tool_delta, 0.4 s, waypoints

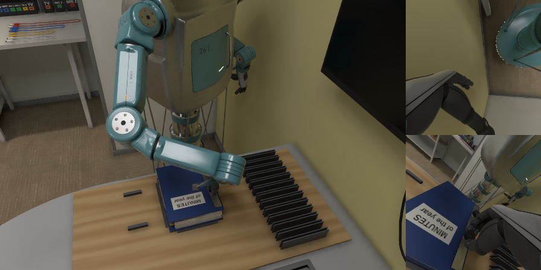R 45 753 612, 0 100 0, -17 0 99, 16, tips 14 32 123, 24 63 125, 5 63 125. L 152 806 1314, -53 59 61, -65 -75 15, 96, tips 15 12 123, 21 -106 124, 4 -106 125. Base. Camera 1592, 1 66 75, 100 -2 0

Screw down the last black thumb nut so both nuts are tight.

R499501500500500572485t505524491i498491497m501489495 L500500500500500500500 B500500500
